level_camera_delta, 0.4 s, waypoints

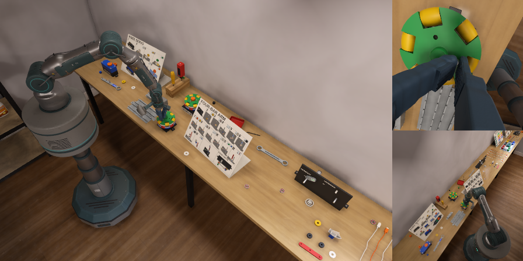R -247 1328 1224, 3 100 2, -70 4 -72, 3. Base. Camera 2235, -1 77 64, 100 1 0

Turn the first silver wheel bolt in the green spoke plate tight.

R512502484502500499503 B500500501
